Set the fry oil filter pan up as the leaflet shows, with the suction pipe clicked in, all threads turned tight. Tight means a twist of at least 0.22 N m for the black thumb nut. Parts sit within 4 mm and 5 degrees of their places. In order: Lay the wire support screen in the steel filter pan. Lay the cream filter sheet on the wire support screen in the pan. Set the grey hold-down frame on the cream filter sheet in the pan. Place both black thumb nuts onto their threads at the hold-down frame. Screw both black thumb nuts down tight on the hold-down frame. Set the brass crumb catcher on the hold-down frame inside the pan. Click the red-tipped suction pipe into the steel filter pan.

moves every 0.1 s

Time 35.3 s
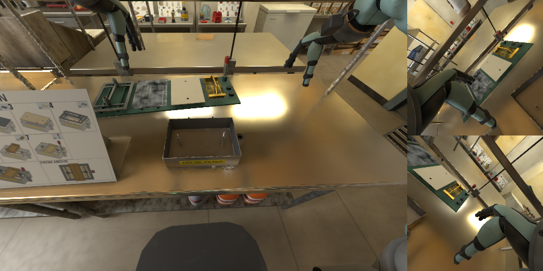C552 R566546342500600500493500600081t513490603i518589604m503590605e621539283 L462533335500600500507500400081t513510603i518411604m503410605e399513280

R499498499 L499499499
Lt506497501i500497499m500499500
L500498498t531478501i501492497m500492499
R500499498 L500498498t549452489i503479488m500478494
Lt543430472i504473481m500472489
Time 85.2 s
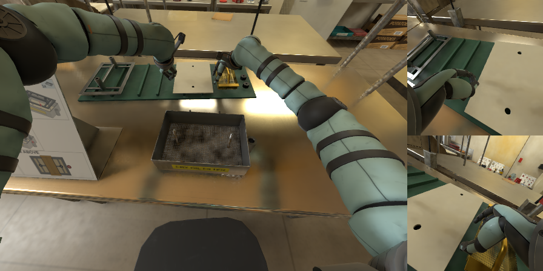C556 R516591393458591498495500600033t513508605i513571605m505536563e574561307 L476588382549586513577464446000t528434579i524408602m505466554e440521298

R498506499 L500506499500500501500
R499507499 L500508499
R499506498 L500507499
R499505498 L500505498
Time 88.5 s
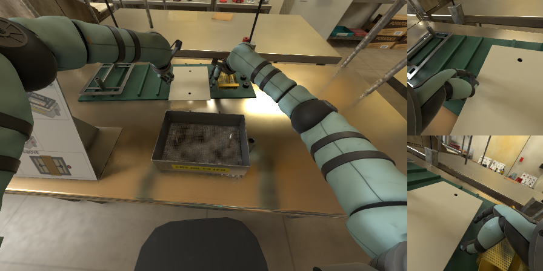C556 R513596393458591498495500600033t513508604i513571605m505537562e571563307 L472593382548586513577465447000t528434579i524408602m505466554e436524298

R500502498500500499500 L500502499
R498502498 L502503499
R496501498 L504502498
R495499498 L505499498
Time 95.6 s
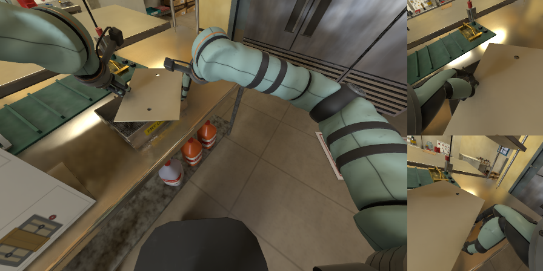C556 R486572344458591498496500600033t511509604i512572606m505537561e575553313 L450570333549586514577465447000t528434579i524408602m505466554e398498264

B470522441
B474518451
B480514462
B487509475
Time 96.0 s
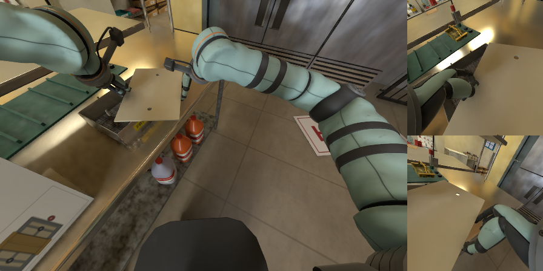C555 R486572345458591498496500600033t511509604i512572606m505537561e576553311 L451570333549586514577465447000t528434579i524408602m505466554e398498265

B494504488
hold
hold
Li500506501
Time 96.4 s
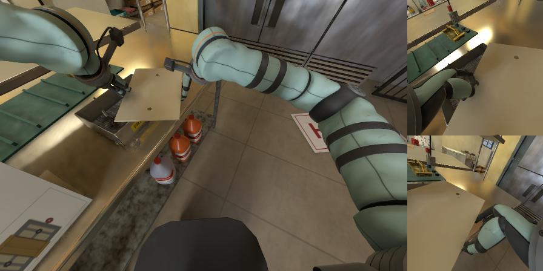C556 R486573344458591498496500600033t511509604i512572606m505537561e577553308 L450570333549586513577465447000t528434579i524408602m505466554e398498264

hold
hold
hold
Li501504502
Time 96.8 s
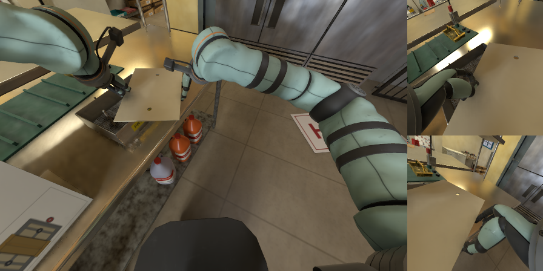C556 R486572344458591498496500600033t511509604i512572606m505537561e577553309 L451570333549586514577465447000t528434579i524409602m505466554e398498264

hold
hold
R498498498500501500500 L498498500
R495498497500503500500 L494498501500503500500
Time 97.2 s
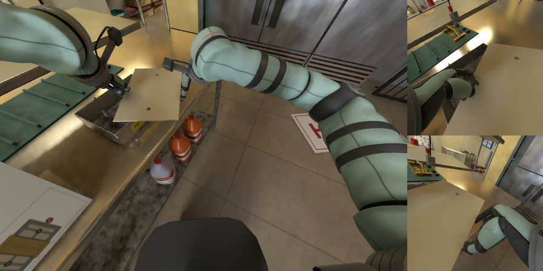C556 R486572344458591499497500600033t511509604i512572606m505537561e576552308 L449570333549586513577465447000t528434579i524409602m505466554e398498264

R490498496500505500500 L489497502500505500500
R485497496500506500500 L485497504500507500500i501503501
R483497496500507500500 L483497506500508500500
R483497495501507500500 L482497506501508500500
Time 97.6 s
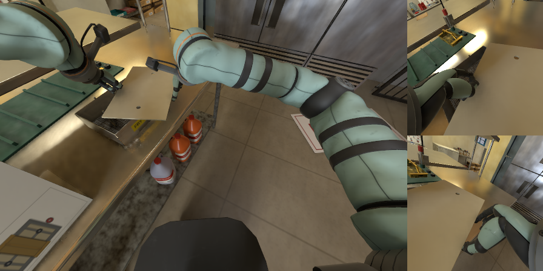C556 R480572343459591502505500600033t511509604i512572606m505537561e570550310 L444570335550586509572465440000t528434579i524409602m505466554e393502261

R484497495501508500500 L483497505501508500500i501503501
R484497495500508500500 L484496505500508500500
R484497496500507500500 L484497506500508500500
R483497496500507500500 L484497506501507500500i501502501
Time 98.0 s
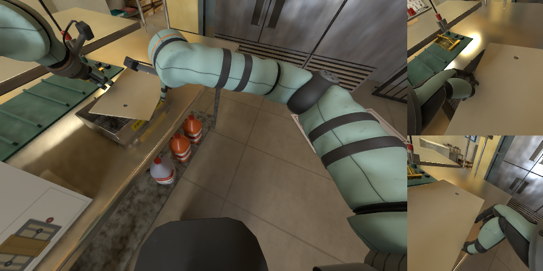C556 R472572342459591507518500598033t511509604i512572606m505537561e560547310 L434569339551586502564465431000t528434579i524409602m505466554e389506259

R483496496501508501500 L484497506501507500500
R484497495501508501500 L485496506500508500500
R484497495500507500500 L485497505500508500500
R483497496500507500500 L485497505500508500500
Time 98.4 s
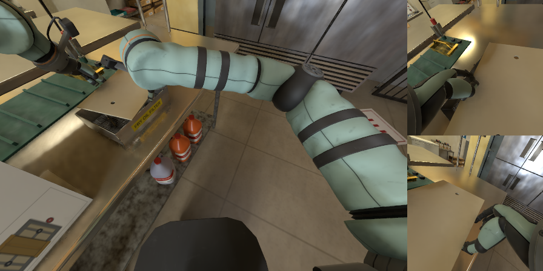C556 R465571341460591512529500596033t511509604i513572606m505537561e550544309 L427569341551586497555464425000t528434579i524407602m505466554e386510258

R483497496500507500500 L485496506501508500500
R483497496501507500500 L485497506501507500500
R483497496501508500500 L485497506500507500500
R483498496500508500500 L486498506500508500500
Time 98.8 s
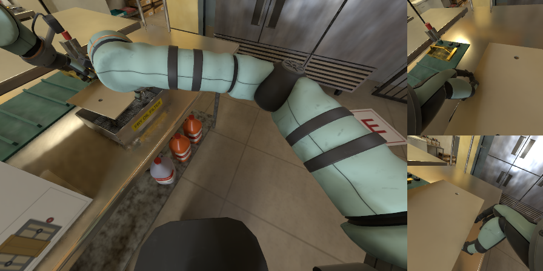C556 R457570340462591517540500592033t511509604i513572606m505537561e540541307 L419568345550586491547464419000t528434579i524407602m505466554e385512258

R485502496500506500500 L488502505500507500500
R489507497501504501500 L491506503500505500500i500504501
R495512498501503501500 L496512501501503500500
R499516499 L500517500
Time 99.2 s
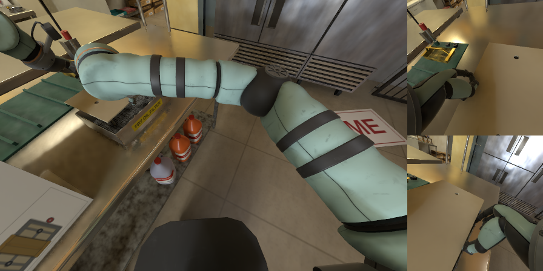C556 R453575339463591519546500589033t511509604i513572606m505537561e533542304 L415573346550586488542465416000t528434579i524408602m505466554e384515259

R500514499 L502514499
R501509499 L502509498
R501504499 L502503498500501500500
hold
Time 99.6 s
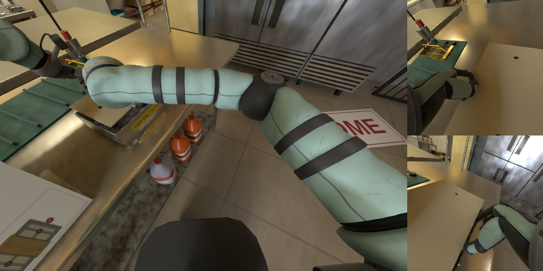C556 R452579339463591519546500589033t511509604i513572606m505537561e533545304 L415577346549586488542465416000t528434579i524408602m505466554e384517260

hold
hold
R502499498 L503500498500501500500e503498504
R503501497500501500500 L504502498
R503503498 L504502499500501500500
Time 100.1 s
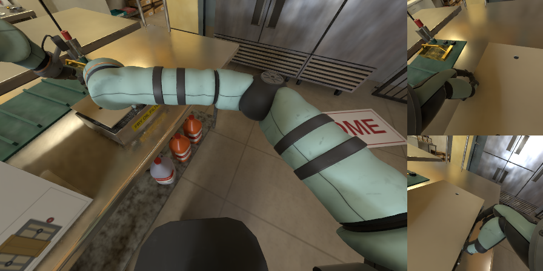C556 R453580339463591520546500589033t511509604i513572606m505537561e533545304 L416578346549586488541465416000t528434579i524408602m505466554e384516260

R502503498500501500500 L503502499500502500500i501503502
R501503498 L502503499
R502502498 L502503498
R503500498t502499501 L501501499i502502501
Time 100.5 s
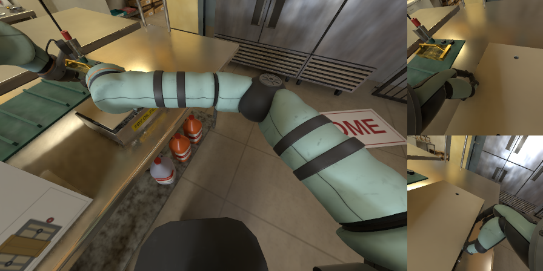C556 R453582338463591520547500588033t511509604i513572606m505537561e533546304 L416579346549586487540465415000t528434579i524407602m505466554e384517261

R504500498t501497501i500502500m500500501 L500499499i501503501
R504500498t501495500 L499499500500500500500i501503501
R504500498 L498499501i500504501
R504499497t498495499m500500501 L498499500
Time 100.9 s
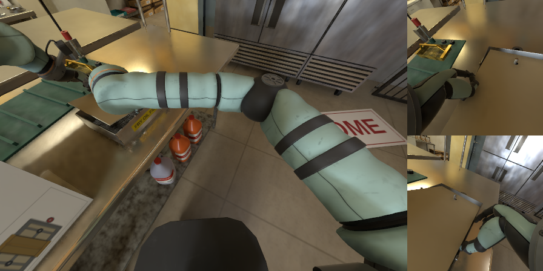C556 R454582338463591520547500588037t514506605i513574606m505536562e534546305 L415580347549586487540465415000t528434579i526410603m505466554e384517261

Rt499496500 Li499502500
Rt499499500 L500498499
Li498501500
Rt500501500 Li498499499
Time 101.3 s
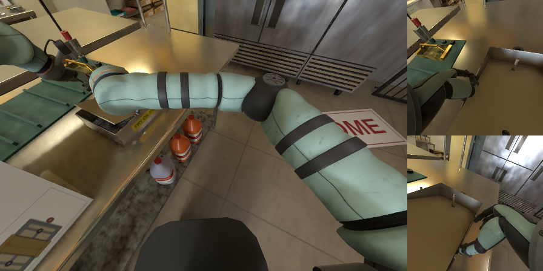C556 R455582338463591520547500588040t512503604i513574606m505536563e534546305 L414580347549586487540465415000t528434579i525412603m505466554e384517261

Li498498499
L501499499i498497499
Li499496499
R502499499
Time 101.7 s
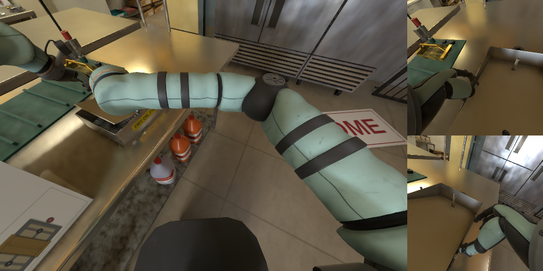C556 R455582338463591520547500588039t513503604i513574606m505536563e534546305 L414580347549586487540465415000t528434579i523409602m505466554e384517261

R503499499 Li501499500
Li501499500
hold
hold
R501494499500499500500 L501494499
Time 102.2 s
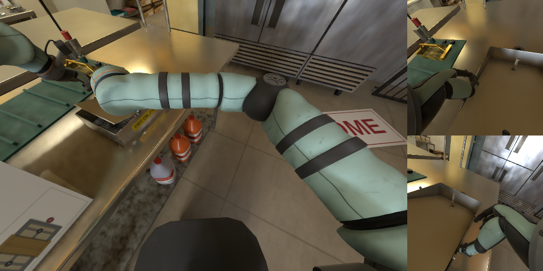C556 R455582338463591520547500588039t513503604i513574606m505536563e535546305 L414580347549586487540465415000t528434579i524407602m505466554e384517261

R502489499500498500500 L500489499
R504484500500496500500 L501484498500499501500
R507481502500494500500 L502480495500497503500
R513482505500492500500 L504479491500494505500
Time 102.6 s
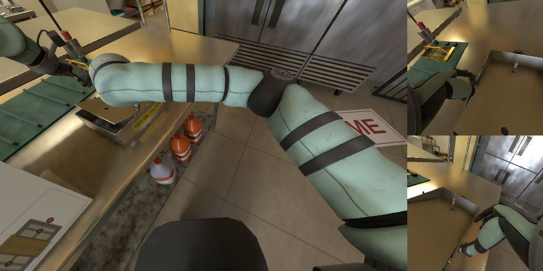C556 R456578338463591518543500591039t513503604i513574606m505536563e538544306 L414575347548587488541465416000t528434579i524407602m505466554e385515260

R520484508500491500500 L506481487499491508500
R523488510500491500500 L507486485499489510500
R523491511500492500500 L508489484499488510500
R519494509500494500500 L507493484499488510500
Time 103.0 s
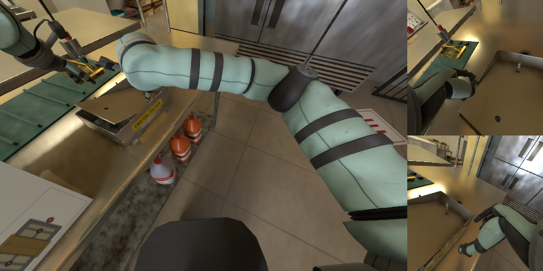C556 R465572343460591512529499596039t513503604i513574606m505536563e549544309 L416568341537593494560472425000t528434579i524407602m505466554e385510256

R514495506500496500500 L506496484499488510500
R511497504500496500500 L505498485499489510500
R510497504500496500500 L506499486499489510500e508492506
R511497504500497500500 L507500486499489510500e509493508
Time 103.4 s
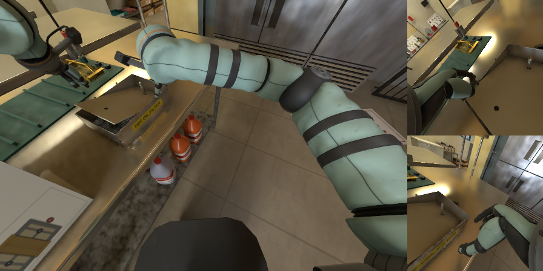C556 R470570346460591510522499597039t513503604i513574606m505536563e556545310 L418568335523597499576481438000t528434579i524407602m505466554e388506256

R511497504500497500500 L506500486499490509500e509494509
R511497504500497501500 L506500486499489509500e509495510
R510497504500497501500 L506500486499489509500e512493512
R509498503500497500500 L506500486499490509500
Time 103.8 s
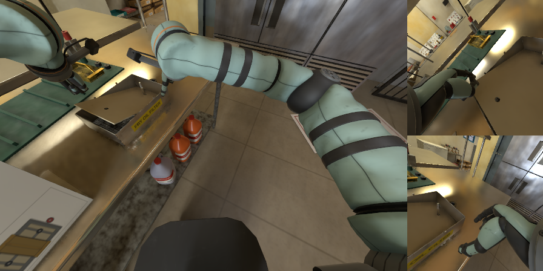C556 R474570348459591508518500598039t513503604i513574606m505536563e561547310 L419569329509600501587492451000t528434579i524407602m505466554e391503259

R509498503500497500500 L506500487499491509500
R507498502500498500500 L504499491499493507500
R505498501500499500500 L503498494500495504500
R503498500500499500500 L502498496500497502500
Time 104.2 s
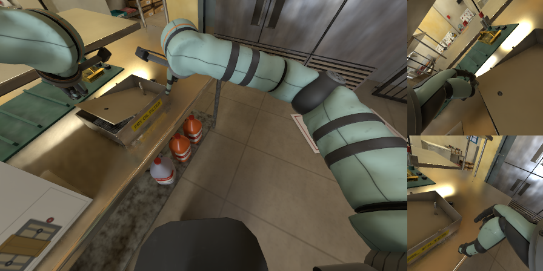C556 R477570349459591506514500599039t513503604i513574606m505536563e564547310 L420569325499600501592501462000t528434579i524407602m505466554e396499262

hold
hold
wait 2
L502499499
L503499499
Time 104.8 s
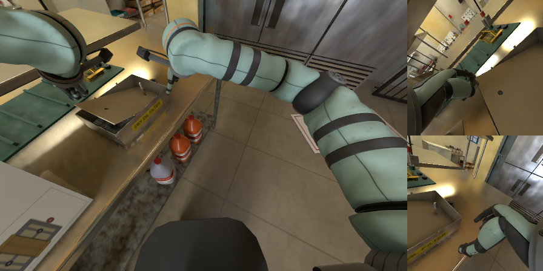C556 R477570350459591506514500599039t513503604i513574606m505536563e564547310 L421569325499600501593502462000t528434579i524407602m505466554e397498263

hold
hold
L501498499
Lt500504504i499501500m500501501
Lt498519517i498502501m500501514
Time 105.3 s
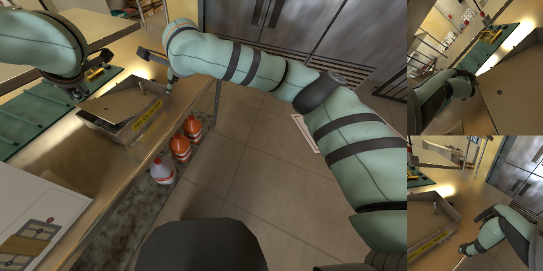C556 R477570350459591506514500599039t513503604i513574606m505536563e564547310 L421569325499600501593502462000t528436581i524408602m505467555e398498263

Lt493548527i497503502m500484541
Lt490566520i497502502m500459548
Lt489557509i497503502m501449536
Lt490533499m501457513
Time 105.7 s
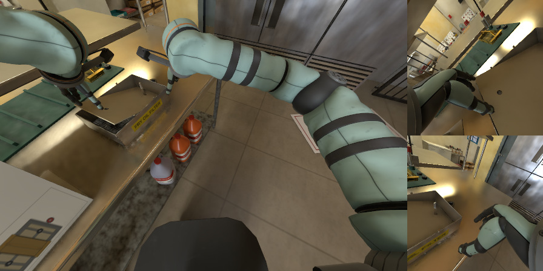C556 R477570350459591506514500599039t513503604i513574606m505536563e564547310 L421569325499600501593502462068t518499606i520410604m505427606e398498263

Lt494515497i499501500
Lt497508498m500489499
hold
Lt499503499
hold
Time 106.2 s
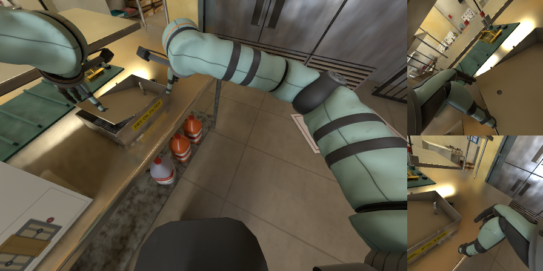C556 R477570350459591506514500599039t513503604i513574606m505536563e564547310 L421569325499600501593502462081t513510603i520414605m505410605e398498263

L501499499500501500500
L501500499501503499500
L501501500502504499500
L501502499502504499500
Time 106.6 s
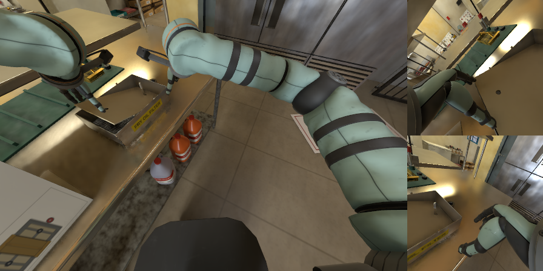C556 R477570350459591506514500599039t513503604i513574606m505536563e564547310 L421570325500600502591501459081t513511603i520414605m505410605e396499262

L502503499501505499500
L502502500502505499500
L501502500502505499500
L501503499502505499500
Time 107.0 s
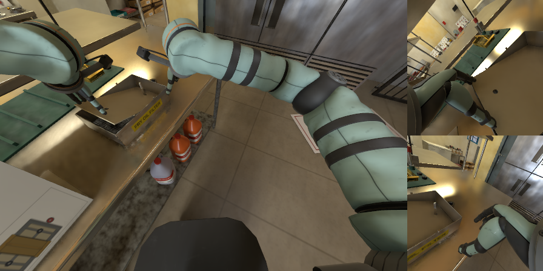C556 R477570350459591506514500599039t513503604i513574606m505536563e564547310 L422572326502600505588501452081t513511603i520414605m505410605e393501261

L501502500502505499500
L501502500502505499500
L501503499501503500500
L501503499
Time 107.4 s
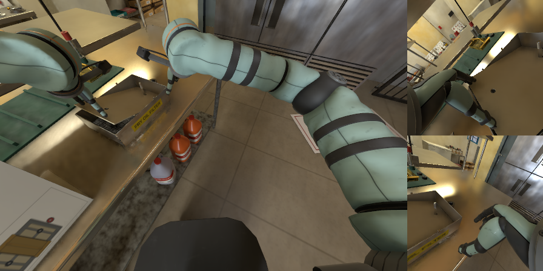C556 R477570350459591506514500599039t513503604i513574606m505536563e564547310 L422574326503600507584501447081t513511603i520414605m505410605e391504260

L501503499500501500500
L501503498
L500502497
L500500497
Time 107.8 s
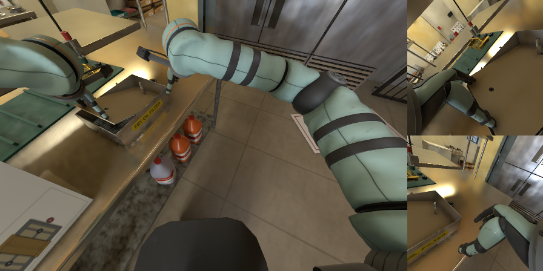C556 R477570350459591506514500599039t513503604i513574606m505536563e564547310 L421576326503600507584501446081t513511603i520414605m505410605e391504260

L499500496
L498501496
L498502496
L498502495
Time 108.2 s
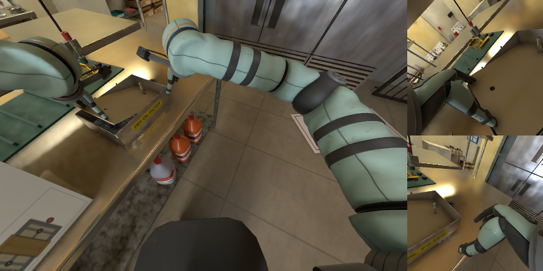C556 R477570350459591506514500599039t513503604i513574606m505536563e564547310 L421576325503600507584501446081t515511603i520414605m507410605e390505259

L497503495t497499500m498501500
L497502496
L498501496t498499500
L499501496
